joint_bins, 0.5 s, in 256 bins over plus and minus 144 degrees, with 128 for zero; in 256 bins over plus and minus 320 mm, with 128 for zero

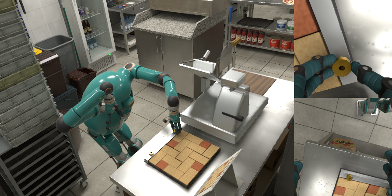R joints 134 118 -66 128 131 -115 -40, 271 -359 262, 0 0 -100, 0 100 0, 126, tips 0 -75 146, 12 74 147, -12 74 147. L joints 118 14 -73 53 -89 93 -156, 546 -110 53, 0 0 -100, -76 64 0, 22, tips 0 20 145, 12 -18 146, -12 -20 147. Torso joints 403. Base. Camera 1007 -1303 1190, -39 73 -56, 91 40 -12

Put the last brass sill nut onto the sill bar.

128 128 128 128 128 128 128 255 128 128 128 128 128 128 128 128 128 128 128 128 128 128 128 175 66 128 132 129 128 125 129 128 125 129 128 128 128 128
